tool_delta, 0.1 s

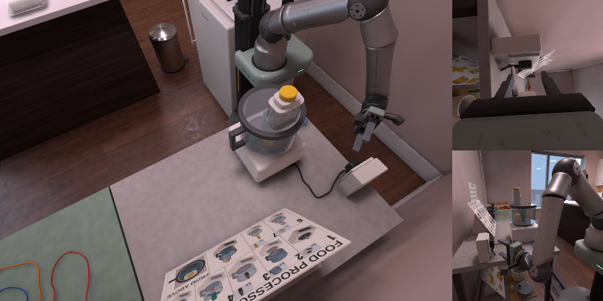R 410 660 374, -50 0 -87, 0 -100 -1, 58. Base. Camera 747, -5 87 48, 100 6 0

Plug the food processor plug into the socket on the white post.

R500524477500500500500 B500500500
